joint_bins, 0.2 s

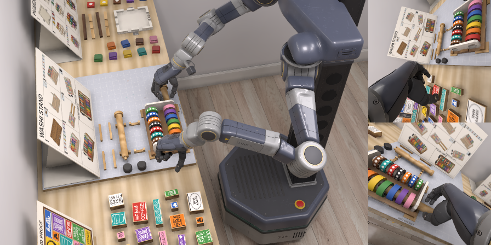R joints 24 45 -73 102 18 -86 59, 489 -13 65, 0 12 -99, 100 5 0, 26, tips 15 25 124, 24 66 126, 6 66 125, -11 43 56, -22 42 51. L joints 77 73 -74 97 75 -65 -33, 521 369 161, 22 26 -94, -75 66 0, 34, tips 15 -13 124, 15 -80 126, 6 -44 74, -10 -40 66, -21 -39 60. Torso joints 545. Base. Camera 578 1304 1476, -8 -64 -77, -99 14 -2

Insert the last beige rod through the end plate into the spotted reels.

165 113 133 145 147 147 107 83 128 129 128 128 131 128 128 128 128 128 127 131 128 126 130 128 128 128 128 128 128 128 90 128 128 128 128 128 128 128 128 128 128 128 128 128 128 128 128 128 128 128
